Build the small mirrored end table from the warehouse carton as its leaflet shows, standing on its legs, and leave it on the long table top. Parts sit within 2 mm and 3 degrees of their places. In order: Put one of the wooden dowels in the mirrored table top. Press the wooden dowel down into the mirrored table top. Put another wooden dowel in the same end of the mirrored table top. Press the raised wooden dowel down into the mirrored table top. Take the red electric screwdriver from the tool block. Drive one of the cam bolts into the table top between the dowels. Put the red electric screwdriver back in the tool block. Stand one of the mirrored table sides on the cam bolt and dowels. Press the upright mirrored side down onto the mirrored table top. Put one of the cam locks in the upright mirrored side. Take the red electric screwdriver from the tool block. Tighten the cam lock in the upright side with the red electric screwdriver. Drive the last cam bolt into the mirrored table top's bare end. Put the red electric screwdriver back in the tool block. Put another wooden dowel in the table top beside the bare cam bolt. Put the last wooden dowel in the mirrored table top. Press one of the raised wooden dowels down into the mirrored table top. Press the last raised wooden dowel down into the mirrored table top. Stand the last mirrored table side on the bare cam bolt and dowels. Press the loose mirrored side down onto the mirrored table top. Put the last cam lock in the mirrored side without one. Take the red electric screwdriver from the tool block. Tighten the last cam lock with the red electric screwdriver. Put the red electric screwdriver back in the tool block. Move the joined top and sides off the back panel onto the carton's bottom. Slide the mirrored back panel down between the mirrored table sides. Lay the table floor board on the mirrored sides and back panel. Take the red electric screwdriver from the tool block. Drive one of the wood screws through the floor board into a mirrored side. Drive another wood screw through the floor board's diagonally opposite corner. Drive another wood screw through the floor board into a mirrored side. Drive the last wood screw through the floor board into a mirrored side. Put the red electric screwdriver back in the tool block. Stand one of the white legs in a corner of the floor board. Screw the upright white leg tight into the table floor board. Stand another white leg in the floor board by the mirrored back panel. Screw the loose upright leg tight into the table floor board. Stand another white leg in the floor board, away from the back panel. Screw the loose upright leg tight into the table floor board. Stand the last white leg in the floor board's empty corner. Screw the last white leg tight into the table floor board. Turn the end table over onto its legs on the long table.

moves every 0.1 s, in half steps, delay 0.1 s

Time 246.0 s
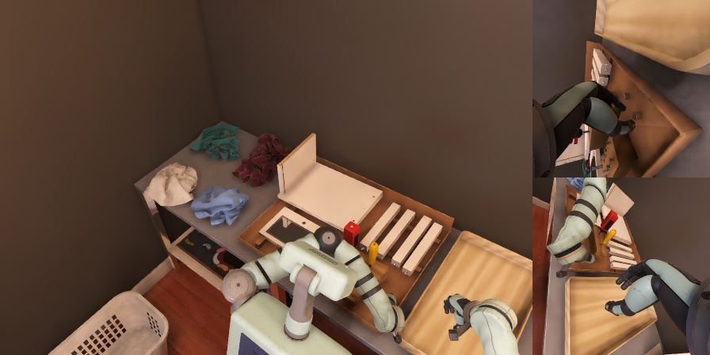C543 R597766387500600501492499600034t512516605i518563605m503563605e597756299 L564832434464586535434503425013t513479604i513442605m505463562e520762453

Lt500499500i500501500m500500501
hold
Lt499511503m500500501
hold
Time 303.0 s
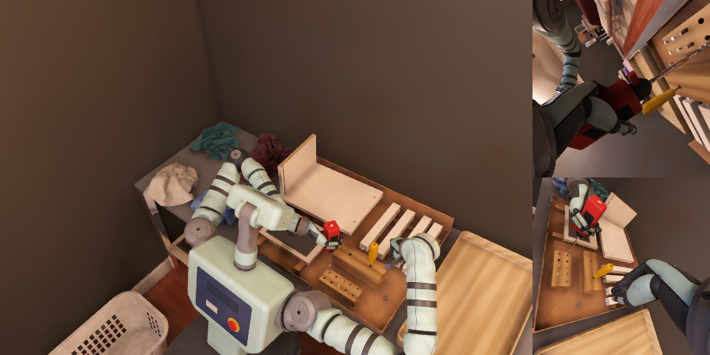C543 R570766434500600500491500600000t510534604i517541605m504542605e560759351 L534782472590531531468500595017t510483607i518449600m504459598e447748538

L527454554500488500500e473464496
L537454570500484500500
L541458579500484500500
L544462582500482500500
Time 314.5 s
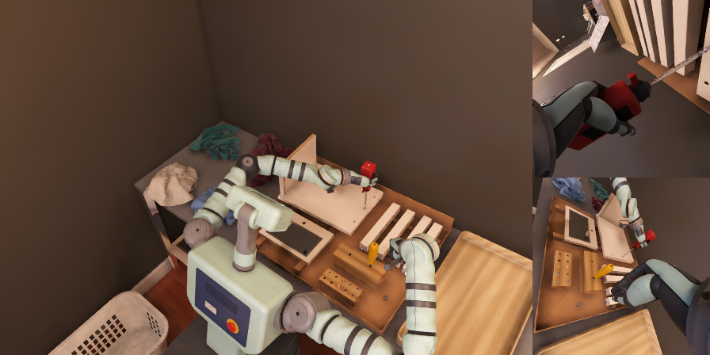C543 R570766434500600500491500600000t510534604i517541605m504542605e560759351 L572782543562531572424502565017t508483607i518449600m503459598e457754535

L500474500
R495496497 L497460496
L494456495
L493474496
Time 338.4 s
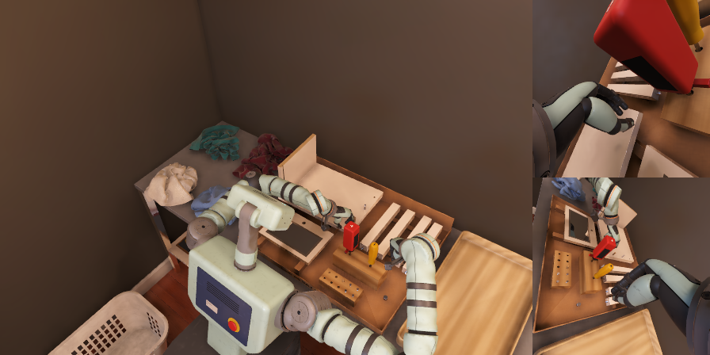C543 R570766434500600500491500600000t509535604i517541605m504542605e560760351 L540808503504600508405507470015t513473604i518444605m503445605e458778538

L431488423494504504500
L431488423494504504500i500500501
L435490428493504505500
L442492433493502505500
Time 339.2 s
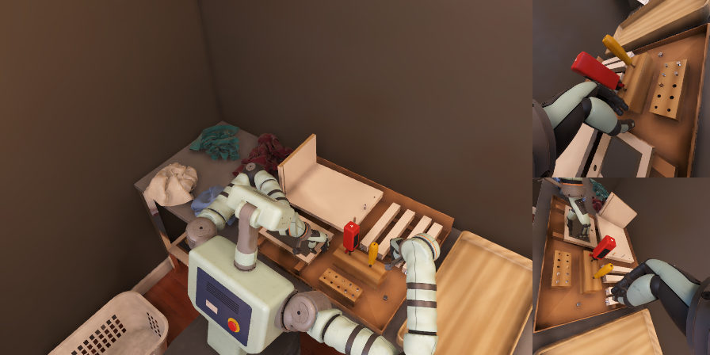C543 R570766434500600500491500600000t509535604i517541605m504542605e560760351 L516805474501600501403501474018t513476604i518445606m503445606e460765535

hold
hold
hold
B500496500
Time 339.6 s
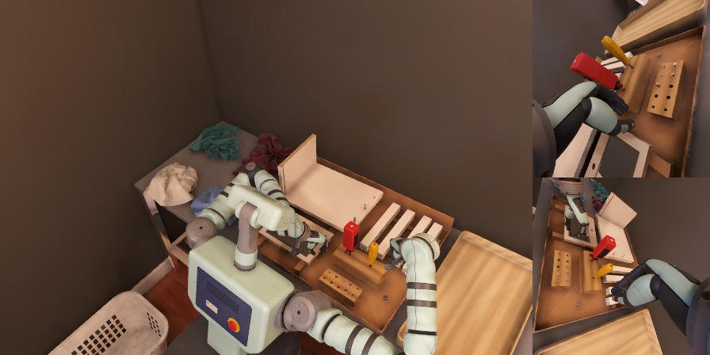C543 R570766434500600500491500600000t509535604i517541605m504542605e560760351 L516805474500600500403500474018t513476604i518445606m503445606e460764535

B500484500
B499468500
B499456501
B499452501
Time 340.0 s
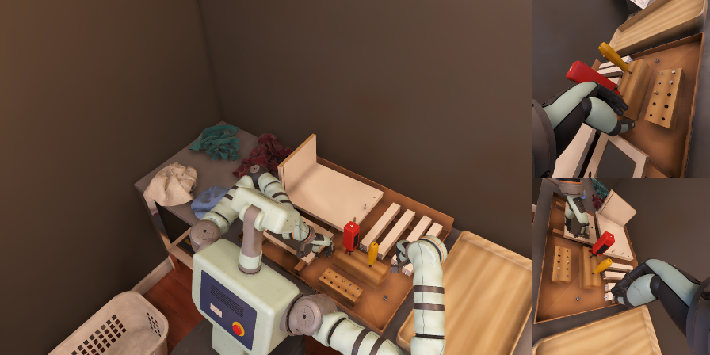C543 R576766429501600499491501600000t509535604i517541605m504542605e565760346 L522805468500600499403500474018t513476604i518445606m503445606e466764530

B499456500
L494498504 B499468500
B500484500
hold
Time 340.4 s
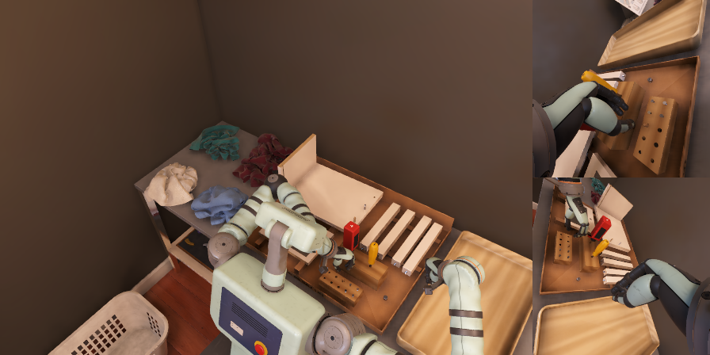C543 R591767416499600500491499600000t509535604i517541605m504542605e579759334 L536806456499600501404500474018t513476604i518445606m503445606e479764518

hold
hold
hold
hold
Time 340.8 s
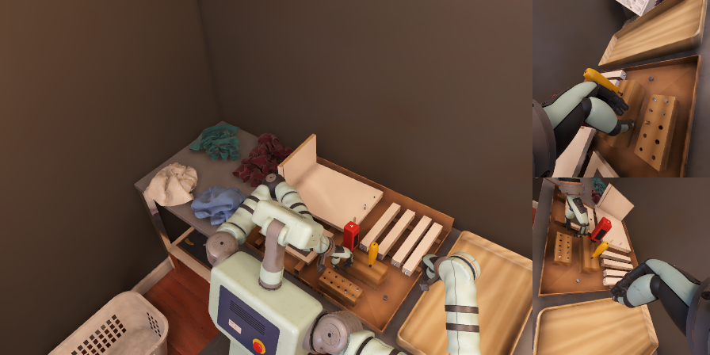C543 R589766418500600500491500600000t509535604i517541605m504542605e580759334 L535805457500600500403500474018t513476604i518445606m503445606e480764518

hold
hold
hold
Rt500503499
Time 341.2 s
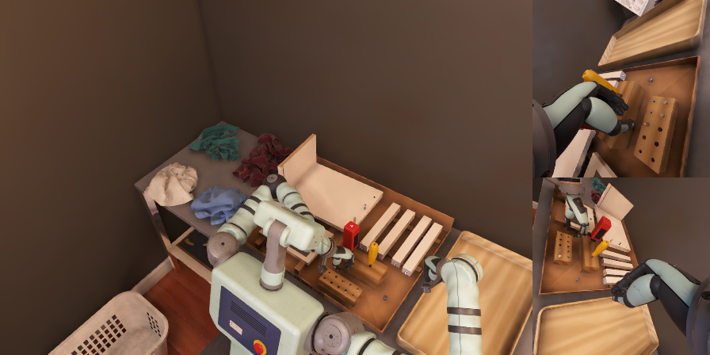C543 R590766417500600500491500600000t509535604i517541605m504542605e580760334 L535805457500600500403500474018t513476604i518445606m503445606e480764518

hold
hold
hold
L499508502
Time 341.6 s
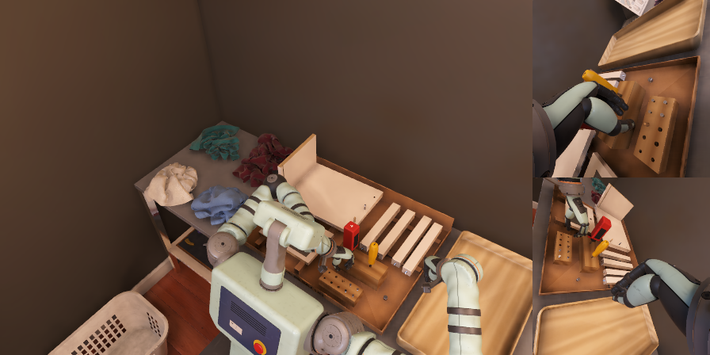C543 R590766417500600500491500600000t510535604i517541605m504542605e580760334 L535805457500600500403500474018t513476604i518445606m503445606e480764518

L501522503
L503538504
L504548504500502500500
L503550504
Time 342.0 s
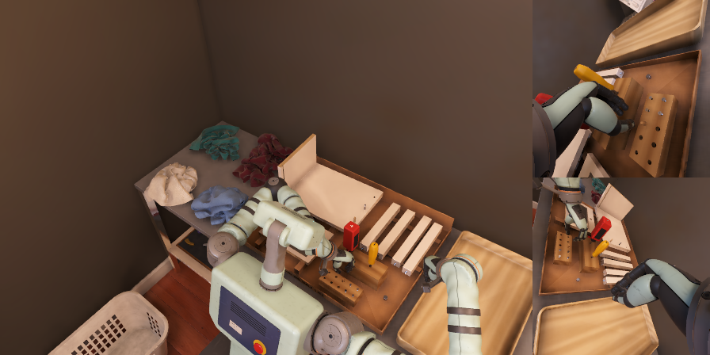C543 R590766417500600500491500600000t510535604i517541605m504542605e580760334 L536812457500600500403500474018t513476604i518445606m503445606e480769518

L501544503
L499528502501500498500
L497514501
L496504498
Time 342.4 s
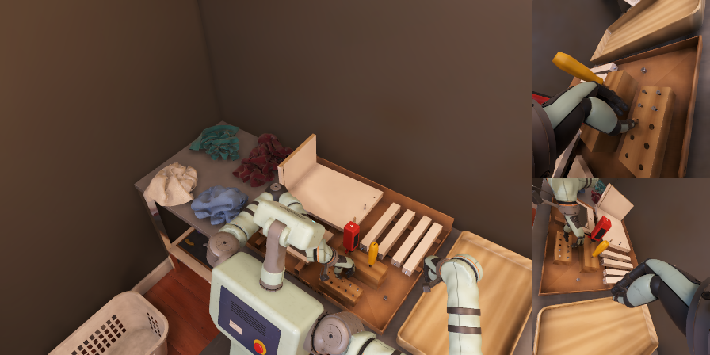C543 R590766417500600500491500600000t510535604i517541605m504542605e580760334 L537821458500600500403500475018t513476604i518445606m503445606e480778519

L496500498
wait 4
L498496499
hold
L499498497
hold
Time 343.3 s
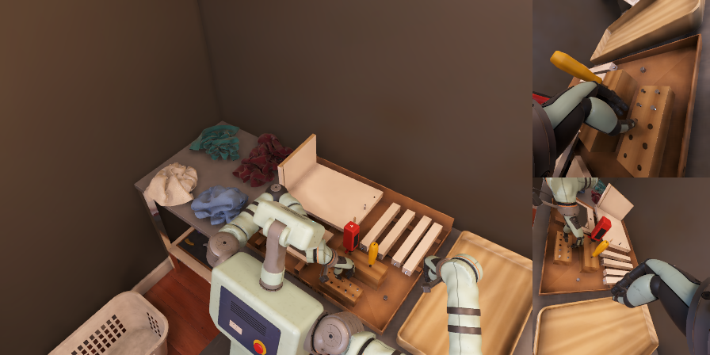C543 R590766417500600500491500600000t510535604i517541605m504542605e580760334 L537821458500600500403500475018t513476604i518445606m503445606e481778518

hold
L497496501
hold
L496500500
L496506500
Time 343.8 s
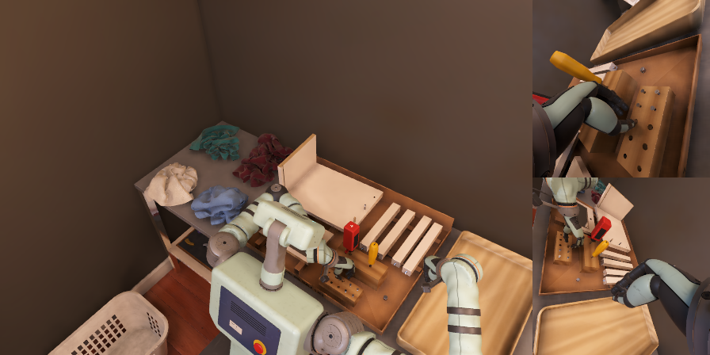C543 R590766417500600500491500600000t510535604i517541605m504542605e580760334 L537822458500600500403500475018t513476604i518445606m503445606e480778518

L496510500
L496514500498500499500
L496514500e495526502
L496512500e496524500
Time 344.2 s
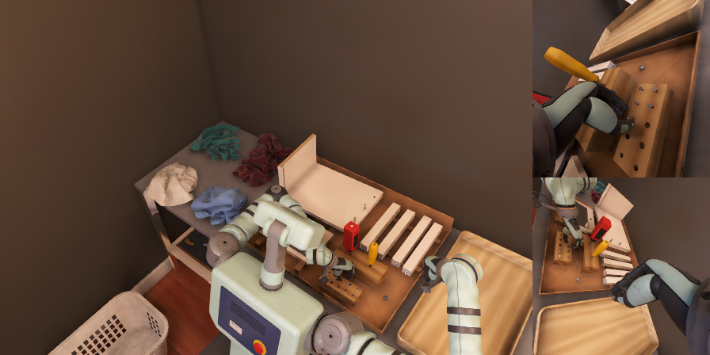C543 R590766417500600500491500600000t510535604i517541605m504542605e580760334 L537825458500600500403500475018t513476604i518445606m503445606e480782519

L497508501
L498504499
hold
L497498501
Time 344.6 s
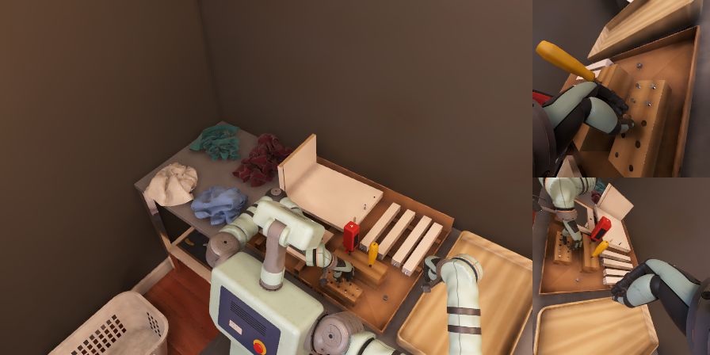C543 R590766417500600500491500600000t510535604i517541605m504542605e580760333 L537827458500600500403500475018t513476604i518445606m503445606e479784519

hold
hold
hold
Lt500496501i500506500m500506500
hold
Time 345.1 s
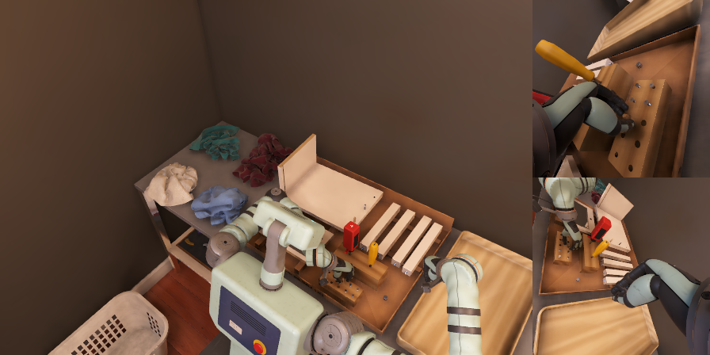C543 R590766417500600500491500600000t510535604i517541605m504542605e580760334 L537827458500600500403500475018t513476604i518445606m503445606e479784519

Lt500496500i500506499m500506499
Lt500494500i500507500m500506500
Lt500494500m500506500
Li500506500m500505500
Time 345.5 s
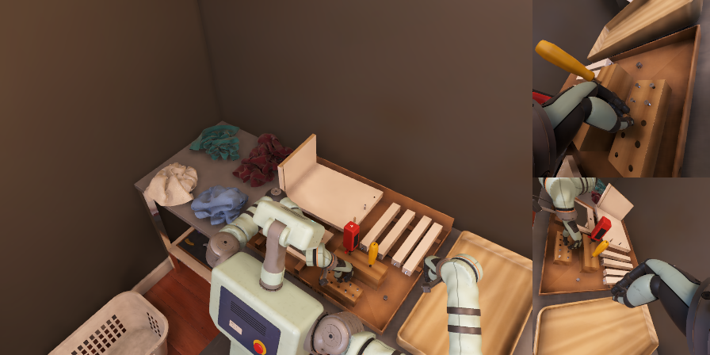C543 R590766417500600500491500600000t510535604i517541605m504542605e580760334 L537827458500600500403500475006t513471605i518452606m503452605e479784519

Lt500495499m500504499
Lt500495498i500505498m501502499
Lt500494498i499505498
Lt500493497m501504498
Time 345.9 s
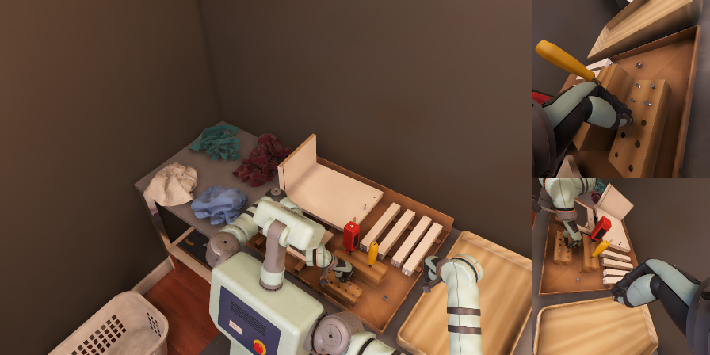C543 R590766417500600500491500600000t510535604i517541605m504542605e580760334 L537827458500600500403500475000t513468605i518457606m503456606e479784519

Lt500493498i499504499m500504498
Lt500494498
Lt500495499
hold
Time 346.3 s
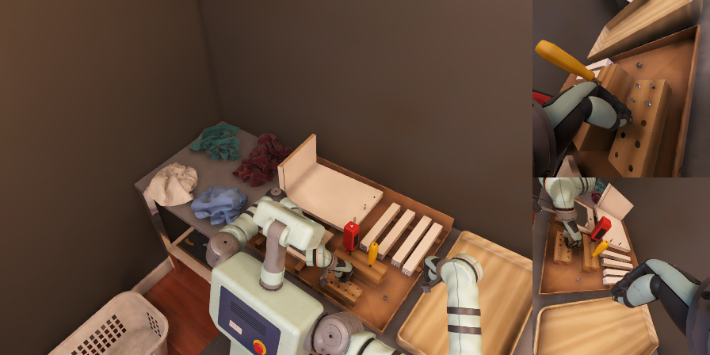C543 R590766417500600500491500600000t510535604i517541605m504542605e580760334 L537827458500600500403500475000t513467605i518457606m503455606e479784519

Li500503499
Li500502499
L498496499
L498492499
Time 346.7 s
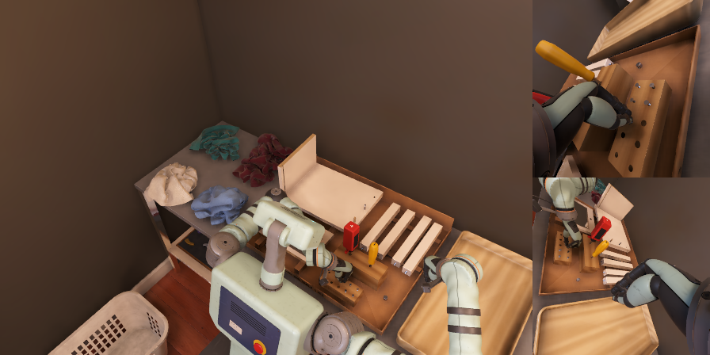C543 R590766417500600500491500600000t510535604i517541605m504542605e580760334 L537827458500600500403500475000t513468605i518459605m503456606e479784519

L496484498
L496478498i500497501
L491474505
L480472513
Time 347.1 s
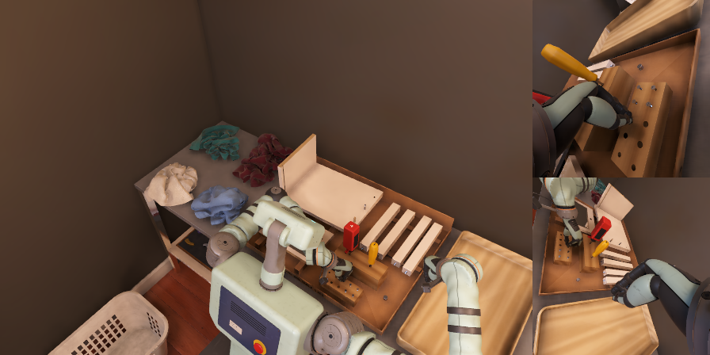C543 R590766417500600500491500600000t510535604i517541605m504542605e580760334 L537824458500600500403500475000t512468605i517461604m503455606e480781519

L463474529500498500500
L443474548500496500500
L435476564500494500500t501494498i500499500
L435476577501492503500t501493498
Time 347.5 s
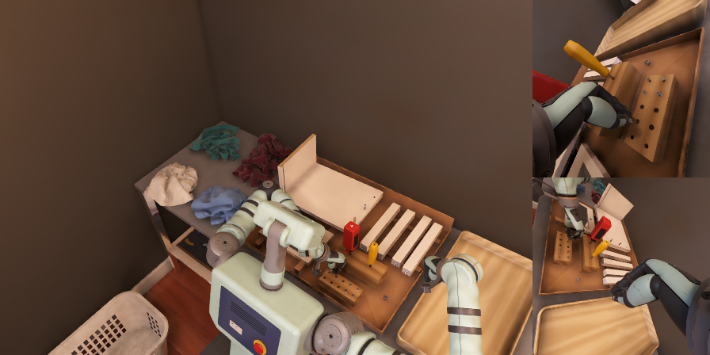C543 R590766417500600500491500600000t510535604i517541605m504542605e580760334 L529819464501600500404501473000t513467605i517460605m503455606e471777524

L446478587501492503500i500502499
L463478593500490500500e388502527
L480480599500490500500e401506516
L496482603502490501500e420502507
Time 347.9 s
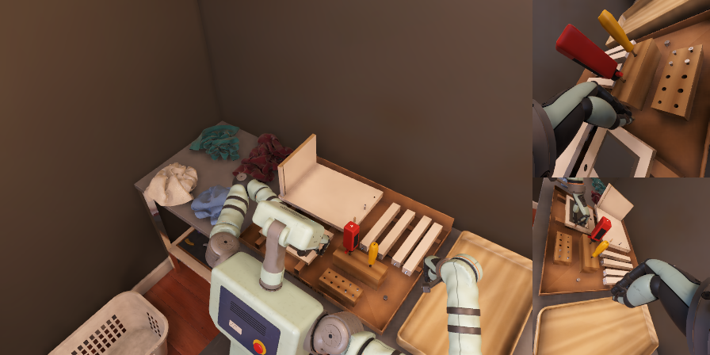C543 R590766417500600500491500600000t510535604i517541605m504542605e580760333 L518814483501600499405501467000t512468605i518461604m503455606e447774532

L512482602502488501500e447502503
L524484599502488501500
L537488596502490501500
L548488593500490500500
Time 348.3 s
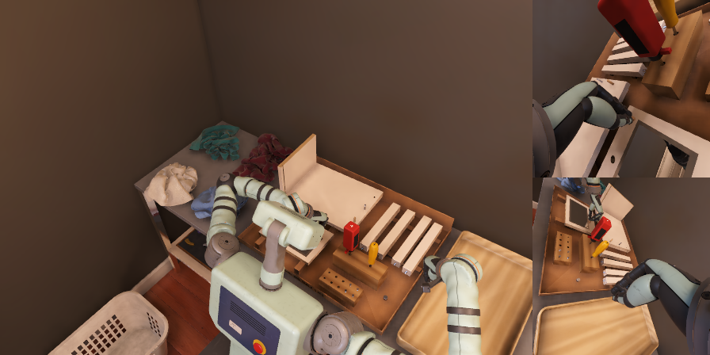C543 R590766417500600500491500600000t510535604i517541605m504542605e580760333 L520811505500600500408500460000t512468605i518461604m503455606e434775533

L555490587501490498500
L562492582503490499500
L570494575503490499500
L578494568504490497500
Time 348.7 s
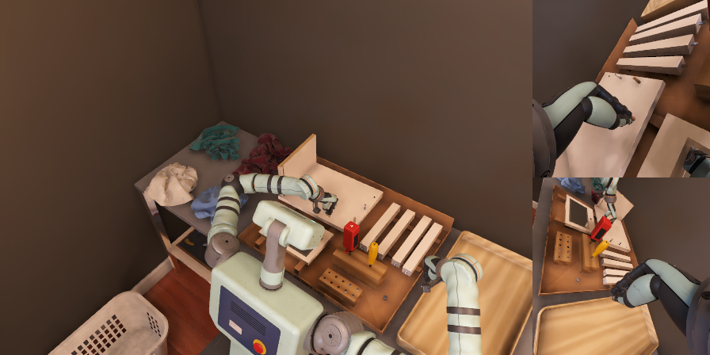C543 R590766417500600500491500600000t510535604i517541605m504542605e580760334 L532809526499600499412499453000t512468605i518461604m503455606e440776533

L583498561504492497500
L589498555503494499500
L594500549501494498500
L598502542504494497500
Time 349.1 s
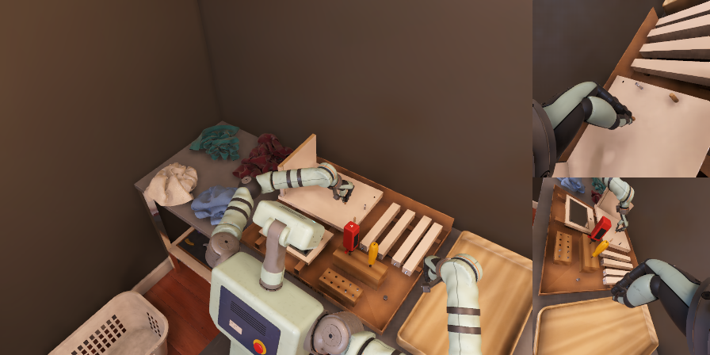C543 R590766417500600500491500600000t510535604i517541605m504542605e580760334 L551809540499600499414498448000t512468605i518461604m503455606e458778530

L597502535504494497500
L591504527504494497500
L579508521
L557510511504498497500
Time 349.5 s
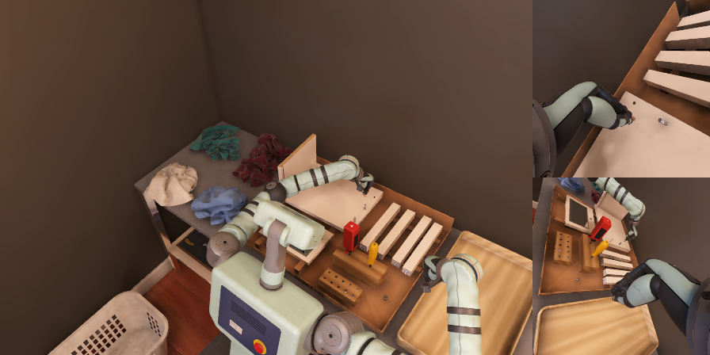C543 R590766417500600500491500600000t510535604i517541605m504542605e580760333 L572811549499600498417498445000t512468605i517462604m503455606e482777518

L528512503505498498500
L506512496
R496496500 L498508495
Lt501494498
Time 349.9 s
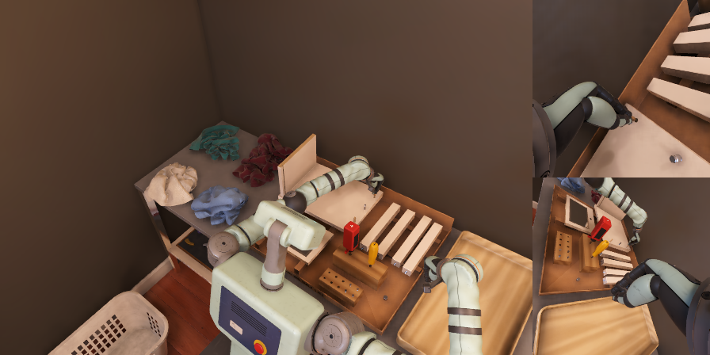C543 R590766417500600500491500600000t510535604i517541605m504542605e580760334 L580814552500600500417499444000t512468605i517462604m503455606e496774503

hold
hold
hold
hold
